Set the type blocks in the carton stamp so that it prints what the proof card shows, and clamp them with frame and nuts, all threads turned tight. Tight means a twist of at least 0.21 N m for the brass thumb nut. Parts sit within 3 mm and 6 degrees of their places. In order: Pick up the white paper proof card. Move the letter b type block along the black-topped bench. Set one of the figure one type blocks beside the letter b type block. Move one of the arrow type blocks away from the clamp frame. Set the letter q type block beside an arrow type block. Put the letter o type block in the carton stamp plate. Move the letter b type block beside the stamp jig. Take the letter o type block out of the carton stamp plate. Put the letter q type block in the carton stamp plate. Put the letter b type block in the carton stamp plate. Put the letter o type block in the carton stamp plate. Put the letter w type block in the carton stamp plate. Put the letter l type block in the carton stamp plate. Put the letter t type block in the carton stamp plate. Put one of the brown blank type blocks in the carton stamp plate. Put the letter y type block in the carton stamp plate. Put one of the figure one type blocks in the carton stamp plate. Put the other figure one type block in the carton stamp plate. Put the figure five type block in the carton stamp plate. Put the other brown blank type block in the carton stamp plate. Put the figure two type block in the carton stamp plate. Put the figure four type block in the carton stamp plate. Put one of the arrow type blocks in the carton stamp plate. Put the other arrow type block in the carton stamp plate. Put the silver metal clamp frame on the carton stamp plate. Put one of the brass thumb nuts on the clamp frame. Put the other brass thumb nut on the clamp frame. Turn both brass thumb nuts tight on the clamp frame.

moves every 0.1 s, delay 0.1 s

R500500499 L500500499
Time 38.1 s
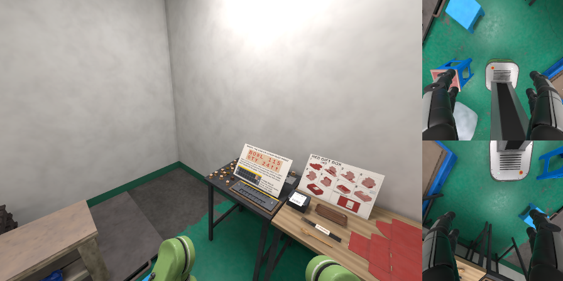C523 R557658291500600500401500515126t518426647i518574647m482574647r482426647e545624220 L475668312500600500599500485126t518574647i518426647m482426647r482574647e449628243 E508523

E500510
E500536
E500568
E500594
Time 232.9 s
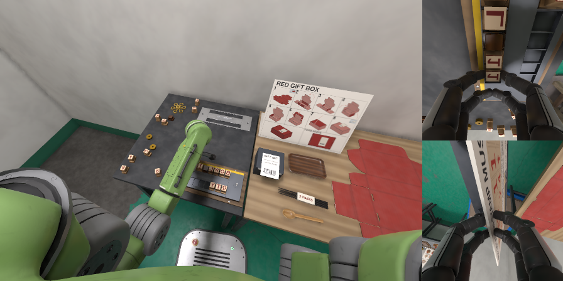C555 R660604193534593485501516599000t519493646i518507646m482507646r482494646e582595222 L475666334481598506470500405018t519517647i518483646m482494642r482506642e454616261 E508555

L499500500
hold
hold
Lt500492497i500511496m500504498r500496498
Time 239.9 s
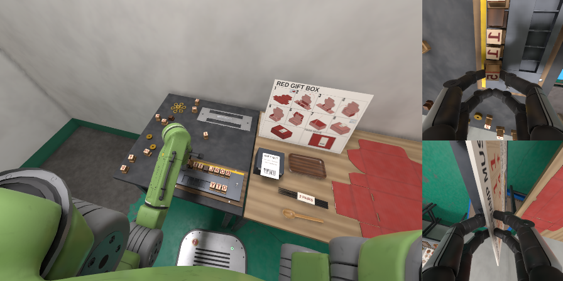C555 R660604193534593485501516599000t518493646i518507646m482507646r482494646e583595222 L466662335495598519474517405018t518516647i518482647m482494643r482506643e449622252 E508555

L499503500500499500500
L499506499
L498506498501499500500
L498504498501499501500
L499502497502499506500
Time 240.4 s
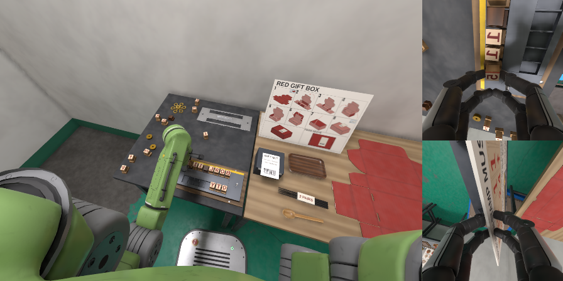C555 R660604193534593485501516599000t518493646i518507646m482507646r482494646e583595222 L466664335494598520475518405018t518516647i518482647m482494643r482506643e449623251 E508555

L501500497502500511500
L504501500498500515500
L506503503493500518500
L505504503492500517500
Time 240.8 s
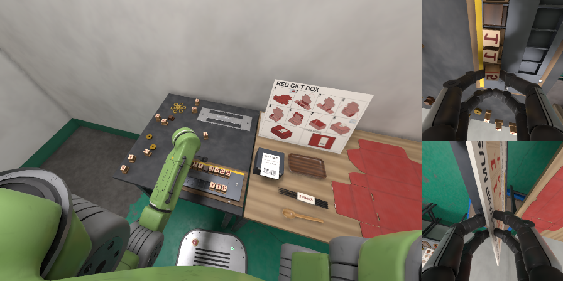C555 R660604193534593485501516599000t518493646i518507646m482507646r482494646e582595222 L467664335476595519473513405018t518516647i518482647m482494643r482506643e452622256 E508555

L504504503494500514500
L502502502497500508500
L501500500
hold
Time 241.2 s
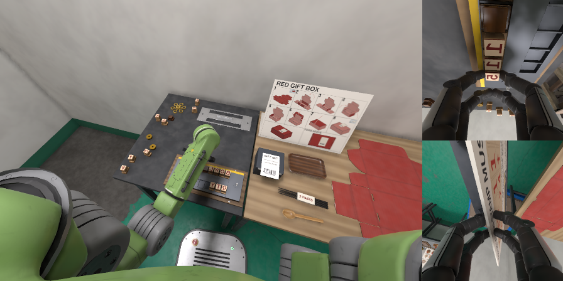C555 R660604193534593485501516599000t518493646i518507646m482507646r482494646e582595222 L469665335460591512472501404018t518516647i518482647m482494643r482506643e455620262 E508555

hold
hold
hold
Lt500492497i500512496m500504498r500496498
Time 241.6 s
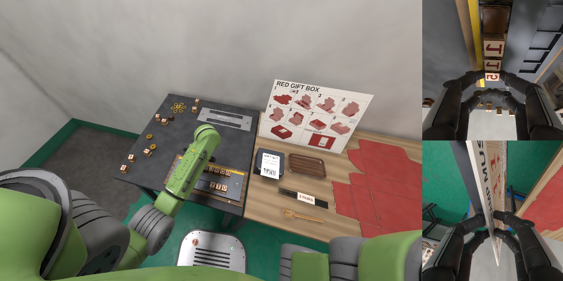C555 R660604193534593485501516599000t518493646i518507646m482507646r482494646e583595222 L469665335461591513472501404018t518516647i518482647m482494643r482506643e455620262 E508555

Lt500499500i500501500m500501500r500499500
Lt500501500i500499500m500499500r500501500
Lt500501500i500498500m500498500r500502500
Lt500502500i500498500m500498500r500502500
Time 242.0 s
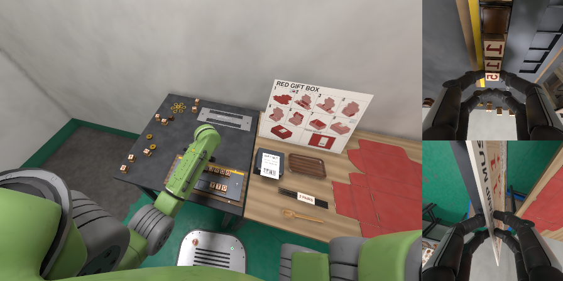C555 R660604193534593485501516599000t518493646i518507646m482507646r482494646e582595222 L469665335461591513472501404023t518518647i518480647m482493643r482508643e455620262 E508555

Lt500503500i500498500m500497500r500503500
Lt500508500i500493500m500487502r500512502
Lt500509500i500492500m500483503r500516503
Li500494500m500484503r500515503
Lm500490502r500510502
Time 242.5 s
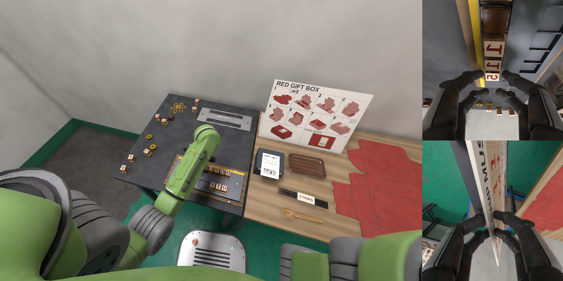C555 R660604193534593485501516599000t518493646i518507646m482507646r482494646e582595222 L469665335461591513472501404034t518525647i518475647m482483645r482517645e455620262 E508555

Lm500495501r500506501
Lt500500499i500500499
L499495500m500498500
L498485500
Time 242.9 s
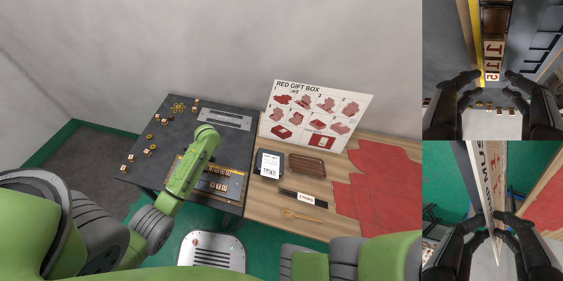C555 R660604193534593485501516599000t518493646i518507646m482507646r482494646e582595222 L469665335461591513472501404040t518528647i518472647m482473646r482527646e455620262 E508555

L494481510499505499500
L488485526497515497500
L481491543495524496500
L476497554495530495500
